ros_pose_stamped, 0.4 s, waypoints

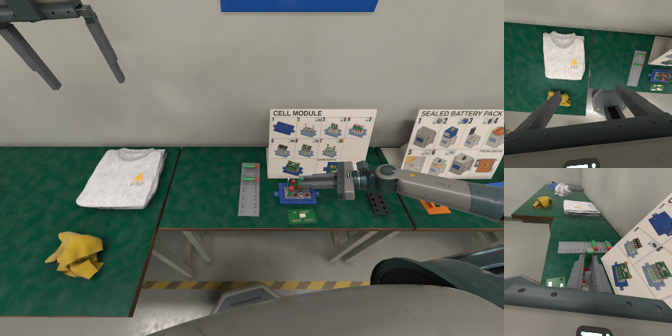R 478 -291 928, 42 80 -43, 89 -47 0, 16. L 637 258 1300, 0 0 -100, 0 -100 0, 128. Base. Camera 128 -18 1534, 59 -13 -79, -22 -98 0
right_pose: {position: {x: 0.4783, y: -0.2906, z: 0.9276}, orientation: {x: -0.723, y: -0.438, z: -0.459, w: 0.275}}
right_gripper: {position: 0.0164}
left_pose: {position: {x: 0.6368, y: 0.2576, z: 1.3004}, orientation: {x: -1.000, y: -0.001, z: 0.001, w: 0.000}}
left_gripper: {position: 0.1280}
base: {forward: 0.0000, left: 0.0000, turn_left: 0.000}

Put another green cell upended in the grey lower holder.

right_pose: {position: {x: 0.4778, y: -0.2896, z: 0.9108}, orientation: {x: -0.721, y: -0.436, z: -0.461, w: 0.278}}
right_gripper: {position: 0.0004}
left_pose: {position: {x: 0.6366, y: 0.2576, z: 1.3005}, orientation: {x: -1.000, y: -0.001, z: 0.001, w: 0.000}}
base: {forward: 0.0001, left: 0.0000, turn_left: 0.000}
